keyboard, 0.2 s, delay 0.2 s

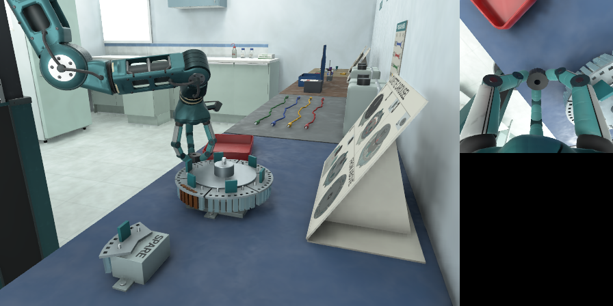R -99 296 840, 0 100 0, 26 0 -97, 30, tips 0 -23 152, 23 13 152, -18 10 150. Camera 350, 0 33 95, 100 0 0

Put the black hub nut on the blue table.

> f7 x14 thumb -1 -22 12 index 25 18 19 middle -21 11 14
